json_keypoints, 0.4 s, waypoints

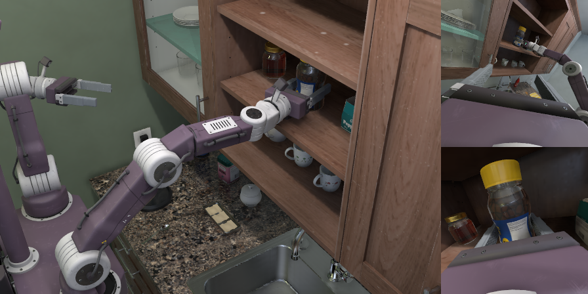R 776 -124 762, 96 28 0, 28 -96 0, 74. L 299 267 699, 75 -66 -7, -64 -75 16, 110. Camera -75 -1086 1446, 41 71 -57, 86 -52 -3
{"right": {"points": [660.9, -157.7, 762.2, 763.1, -79.3, 762.2, 789.2, -169.7, 762.4]}, "left": {"points": [208.8, 346.1, 707.5, 257.2, 218.5, 709.6, 340.5, 316.1, 688.6]}}

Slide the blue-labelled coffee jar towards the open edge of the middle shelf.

{"right": {"points": [650.3, -161.0, 775.4, 753.9, -87.5, 775.3, 777.2, -168.0, 775.5]}, "left": {"points": [209.5, 346.1, 707.4, 258.0, 218.5, 709.4, 341.3, 316.1, 688.6]}}
